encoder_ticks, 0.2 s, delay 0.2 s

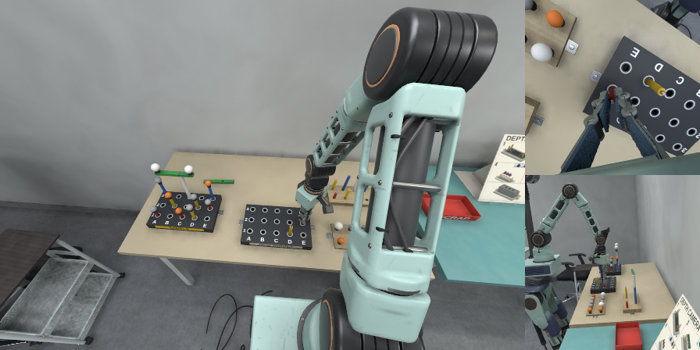R joints 6 34 8 126 -12 20 -33, 408 6 79, -1 0 -100, -70 72 1, 10. Torso joints 422. Base. Camera -1 140 758, 67 5 -74, 7 -100 0
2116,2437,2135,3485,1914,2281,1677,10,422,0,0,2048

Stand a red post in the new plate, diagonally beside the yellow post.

2109,2456,2127,3483,1909,2263,1681,0,422,0,0,2048
